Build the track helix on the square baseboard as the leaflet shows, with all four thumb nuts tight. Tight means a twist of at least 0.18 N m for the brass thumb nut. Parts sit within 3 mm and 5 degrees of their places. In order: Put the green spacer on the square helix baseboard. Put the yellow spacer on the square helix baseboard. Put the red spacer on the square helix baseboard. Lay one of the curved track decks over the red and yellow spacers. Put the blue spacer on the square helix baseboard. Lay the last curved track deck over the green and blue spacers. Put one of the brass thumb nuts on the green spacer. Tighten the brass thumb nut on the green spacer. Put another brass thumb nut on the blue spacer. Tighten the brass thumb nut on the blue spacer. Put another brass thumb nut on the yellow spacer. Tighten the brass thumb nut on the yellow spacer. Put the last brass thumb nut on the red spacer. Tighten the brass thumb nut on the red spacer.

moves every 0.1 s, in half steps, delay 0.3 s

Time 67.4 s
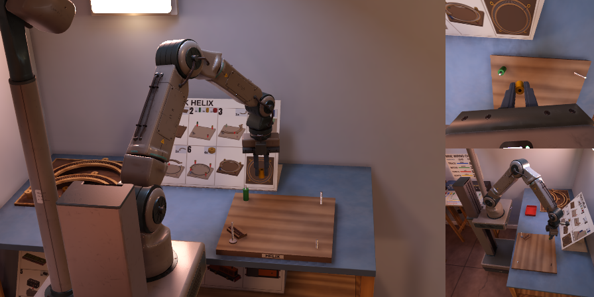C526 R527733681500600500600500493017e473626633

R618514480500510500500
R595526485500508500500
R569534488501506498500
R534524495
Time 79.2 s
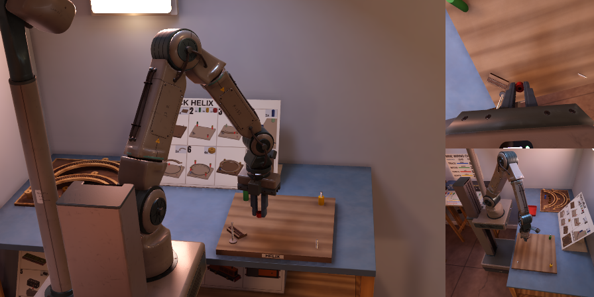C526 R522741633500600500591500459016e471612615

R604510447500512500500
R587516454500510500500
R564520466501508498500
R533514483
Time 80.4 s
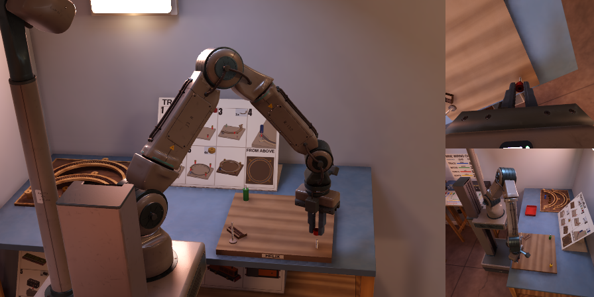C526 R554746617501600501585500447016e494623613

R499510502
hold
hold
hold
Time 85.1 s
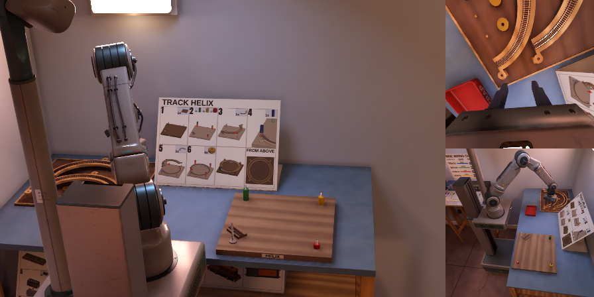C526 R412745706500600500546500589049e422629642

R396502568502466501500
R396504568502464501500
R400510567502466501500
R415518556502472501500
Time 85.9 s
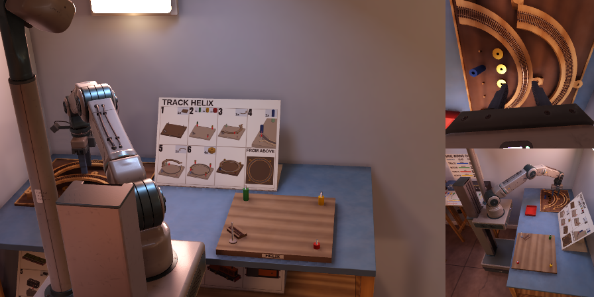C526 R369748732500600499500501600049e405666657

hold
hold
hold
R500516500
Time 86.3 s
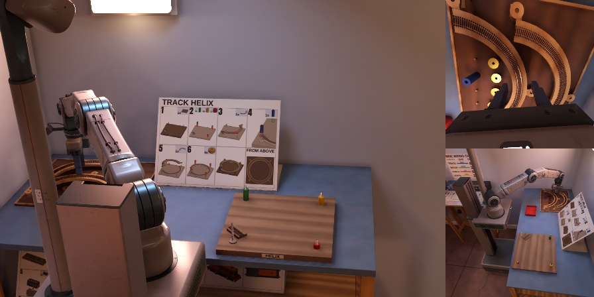C526 R366749734500600500496500600049e404668657

R501532498
R501540498
R503536500
R500524500
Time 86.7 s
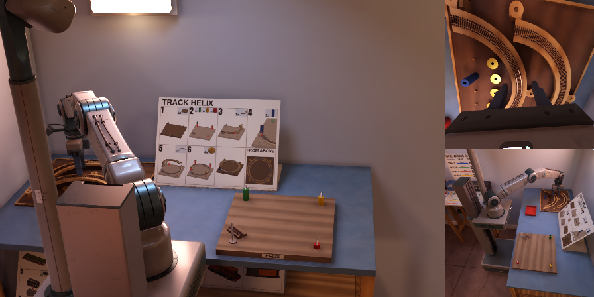C526 R367752734500600501496499600049e404669657

R500508500
hold
R501498498500500500460
R500500500500500500460
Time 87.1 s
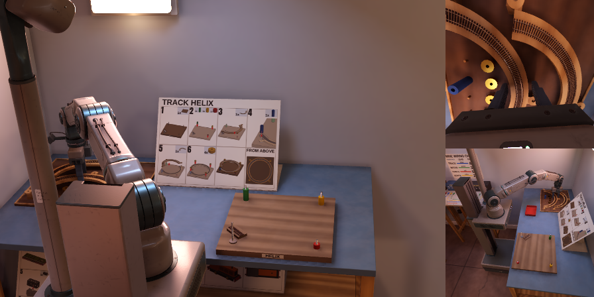C526 R367757734500600501496499600049e404672658

R500500500500500500460
R500500500500500500490
R500500500500500500490
R500500500500500500490
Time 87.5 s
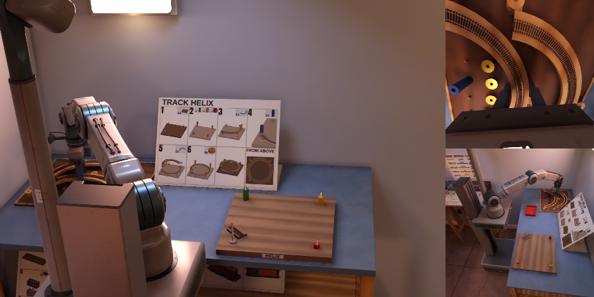C526 R367757734500600500496499600036e404672658

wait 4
R502470501500504500500
R504438498500508500500
R522412487500518500500
R544410474500528500500
R567422463500534500500e530386462
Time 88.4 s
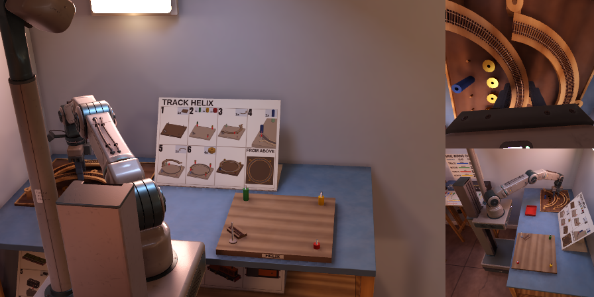C526 R367751734500600501499499600036e404668657

R582444452497534500500e534394458
R590464445497534500500
R595478445498534499500
R597488443498532499500
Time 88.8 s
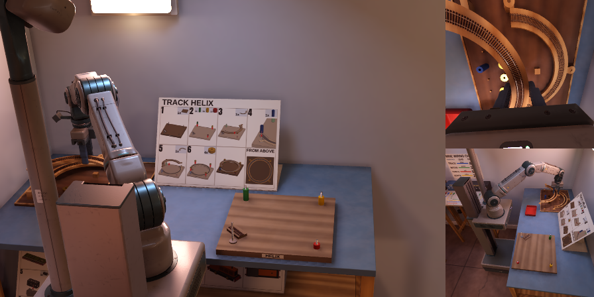C526 R380735727499600501522499598036e410645650

R597492443498532499500
R598496442500534500500
R598498442500534500500
R597500443498532499500
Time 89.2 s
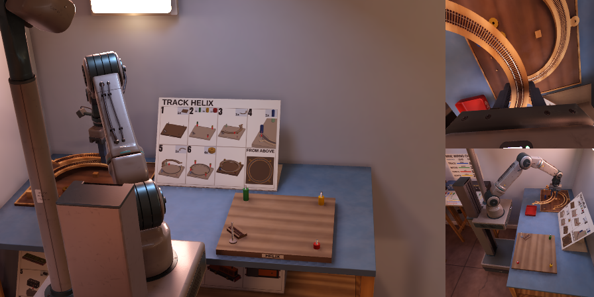C526 R400732715500600501545499589036e419629641

R595500445498532499500
R597498443497534500500
R598498442499534502500
R597498443500534500500e528474468
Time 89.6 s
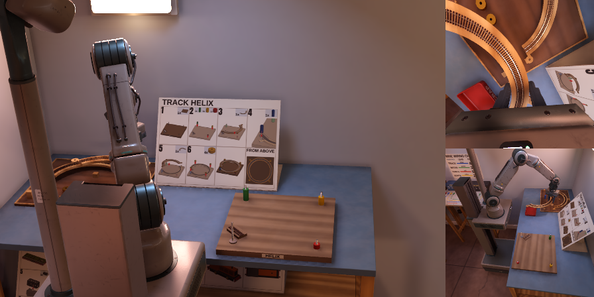C526 R421732704500600501566499575036e428620633

R594500444498534499500
R594500444498532499500
R597500443500532500500
R598498442500534500500
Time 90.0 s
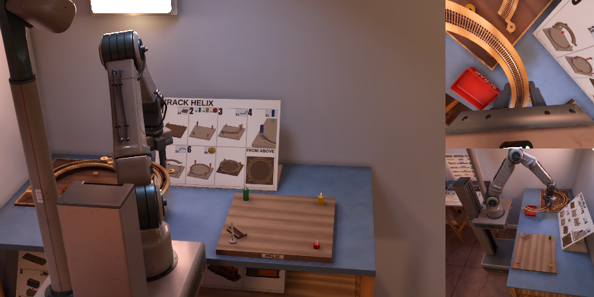C526 R442732692500600501583500556036e435614627

R595498442498534499500
R595498445498532499500
R597500443499532502500
R597500443499534502500
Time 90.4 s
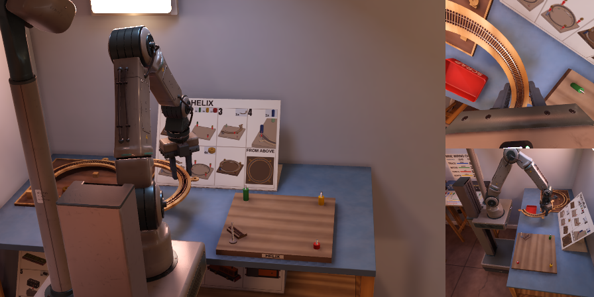C526 R463732680500600501594499534036e442610622

R597500443500534500500
R595500445498534499500
R597500443500534500500
R597500443500532500500e534504498
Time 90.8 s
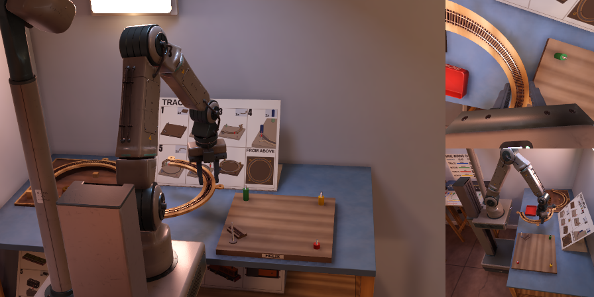C526 R485732668500600501600500510036e451609618

R597498443500532500500
R595498445498534499500
R597500443498534499500
R597500443500534500500
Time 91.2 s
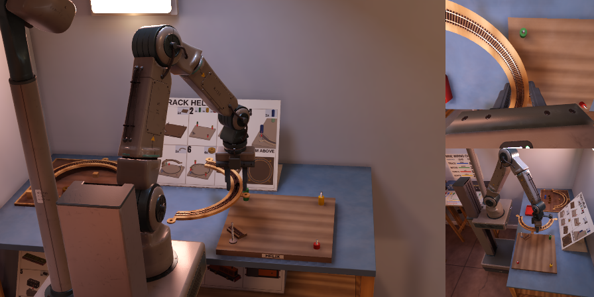C526 R506732657500600501599500485036e459610618

R597500443500534500500
R595500445500532500500
R595502445500532500500
R595504445500534500500
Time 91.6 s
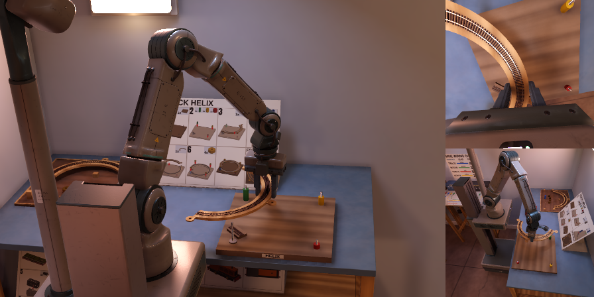C526 R527732645500600500592500460036e469613618

R594508446500534497500
R580516453500528497500e550534509
R560520465500522500500
R531514482500512500500
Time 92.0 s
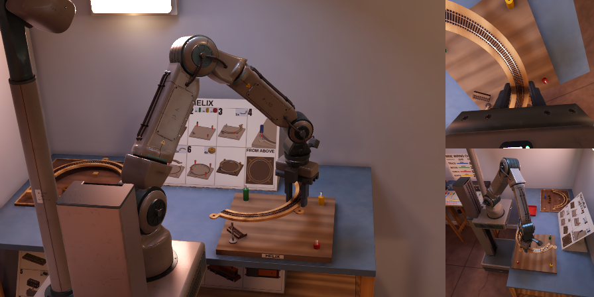C526 R547733633500600500579500439036e481618618

R511504494
hold
hold
R500510500
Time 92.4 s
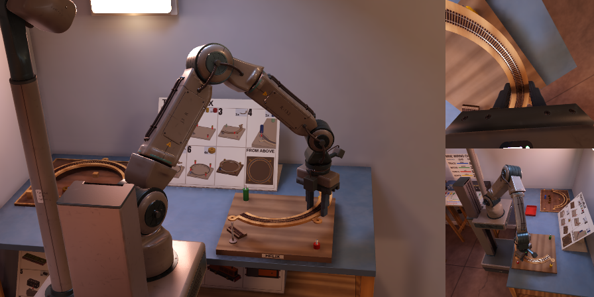C526 R556736629501600500573500431036e487623620

R499518502
R499520502
R500516500
R498510499
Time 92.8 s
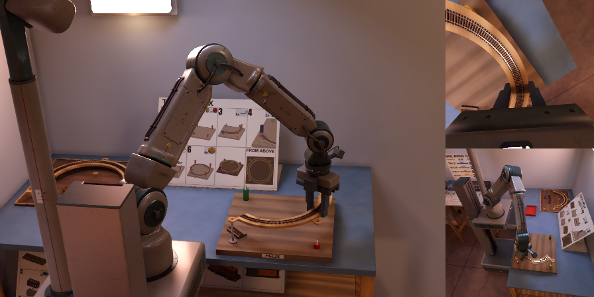C526 R556738629501600500573499431036e488624620

hold
hold
hold
R500514500
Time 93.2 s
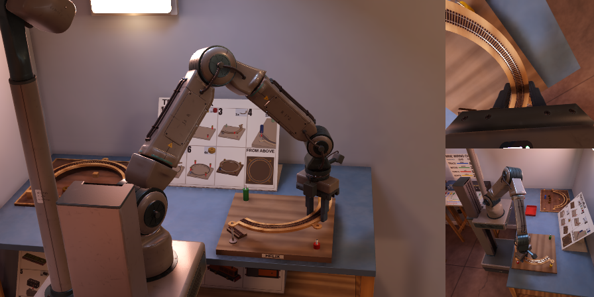C526 R556741629501600500573499431036e489625620

R500530500
R500540500
R500536500
R500528500
R500520500
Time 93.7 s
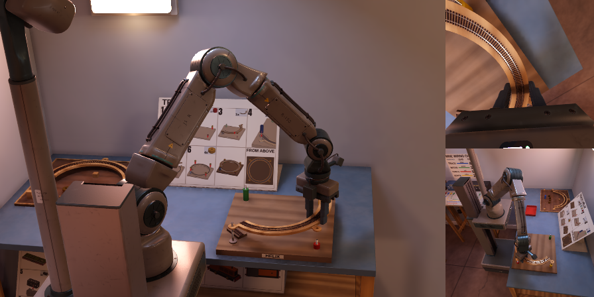C526 R556745629501600500573500431036e491627622

R500516500
R498516499
hold
hold
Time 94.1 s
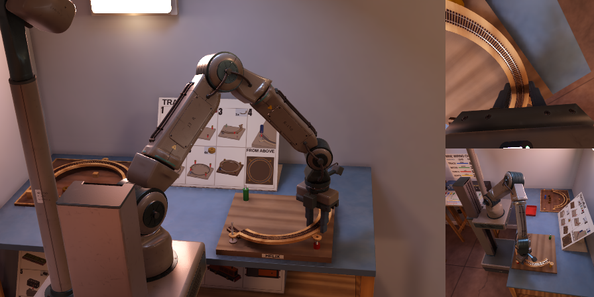C526 R556751629501600500573499431036e494630622

hold
R500500500
hold
hold
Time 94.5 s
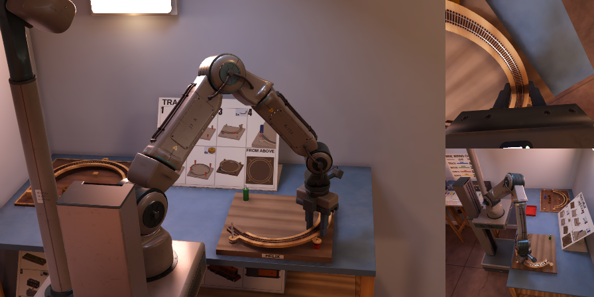C526 R556752629501600500573499431036e494631623

R500506500
R500512500
R500510500
hold
hold
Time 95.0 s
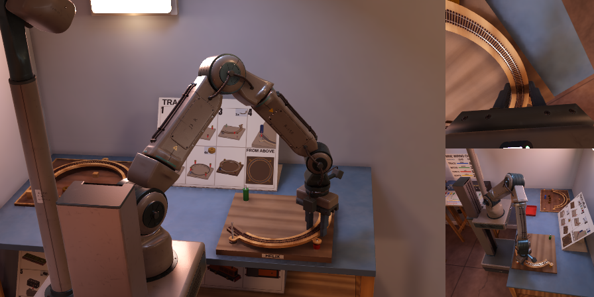C526 R556754629501600500573499431036e495631623

hold
R500502500500500500514
hold
hold
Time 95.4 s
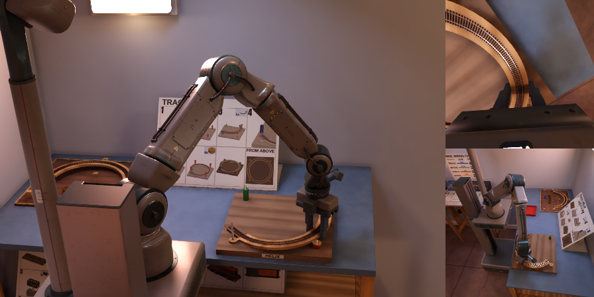C526 R556754629500600500573500431036e495632623

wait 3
R496470502
R486442507500498500497
R450438521500494500500
R413454536500492500500
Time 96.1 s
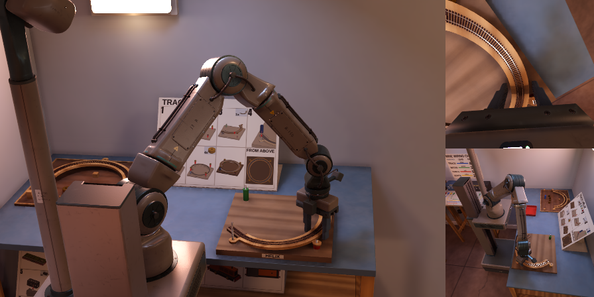C526 R556754629500600500573500431050e494630622

R393470545500490500500e417454507
R386484546500488500500e420462507
R386494549499488502500
R387496548499490502496
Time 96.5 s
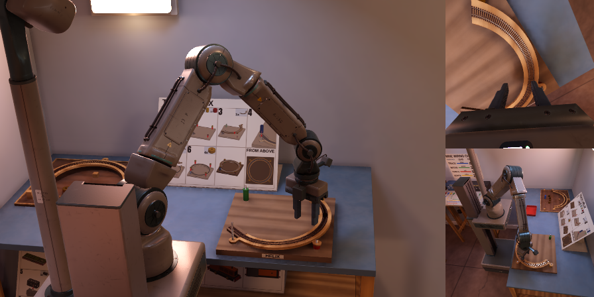C526 R543743634501600501576500435047e480620622

R387498548500490500500
R384500548500488500500
R384500548500488500500
R387500548499490502497
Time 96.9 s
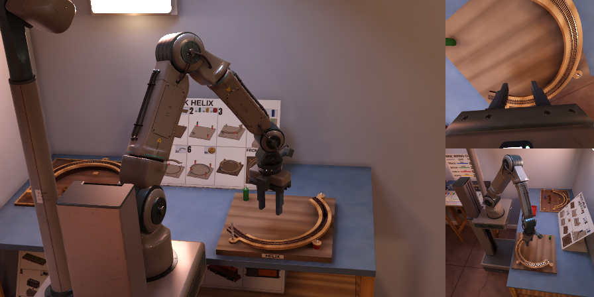C526 R518741644501600500581499441043e464614622

R387500548499490502500
R387500548500488500500
R387500548502488501500
R387500548502490501496e436500503
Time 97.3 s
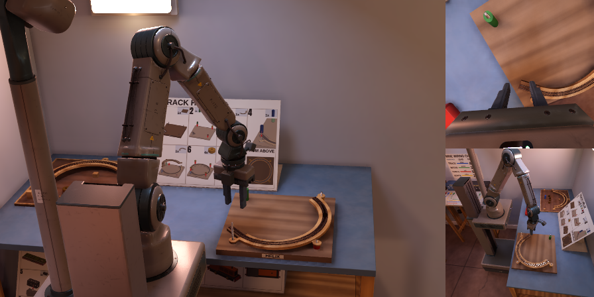C526 R493741654501600500585499448040e451611622

R387500548500490500500
R384500548500488500500
R387500548500488500500
R389500549499490502497
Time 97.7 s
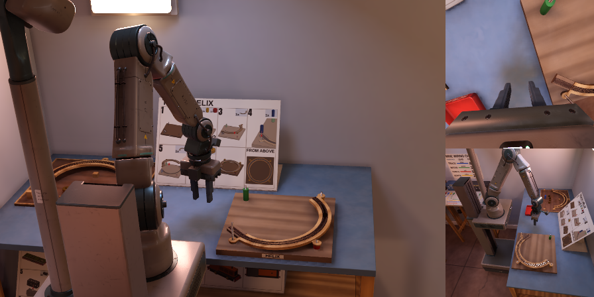C526 R469741664501600501589499455036e437611622

R386500549499490502500
R386500549502488501500
R387500548502488501500
R388500546500490500500
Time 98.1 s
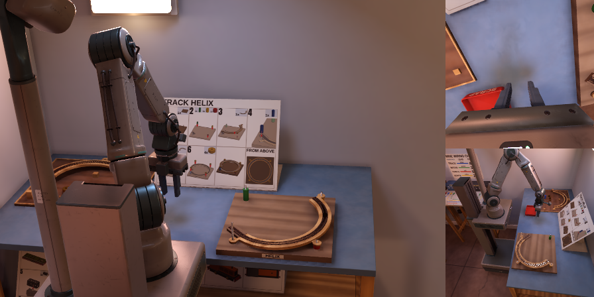C526 R444741673501600500593499462033e424613623

R387500548500490500500e438528510
R386500549502488501500e438530510
R386500549502488501500
R387500548500490500500
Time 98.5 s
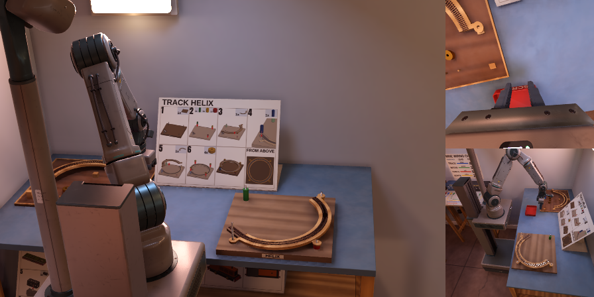C526 R419741683501600500595499470033e412618625

R389502549500490500500
R386504549502488501500
R386506549502488501500
R391508546502490501500
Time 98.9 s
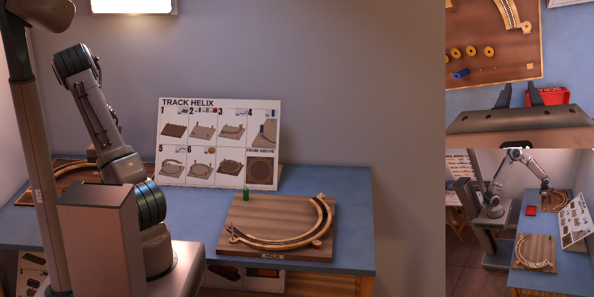C526 R394741693501600500598499478033e400626628

R409516538500492500500
R433520529500492500500
R464514517
hold
